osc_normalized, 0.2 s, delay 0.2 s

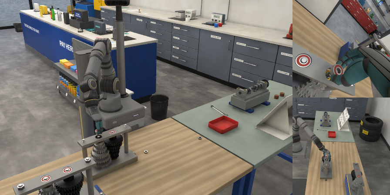R 422 -266 1040, 0 0 -100, 97 -26 0, 25, tips 14 21 105, 20 58 105, 5 59 105. Base. Camera 1488 -760 1733, -74 54 -41, 59 81 0

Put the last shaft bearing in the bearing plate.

[-0.003, 0.001, -0.042, 0.000, 0.000, 0.000, 0.75, 0.000, 0.000, 0.000, 0.000, 0.000, 0.000, 0.000, 0.000, 0.000, 0.000, 0.000, 0.000]
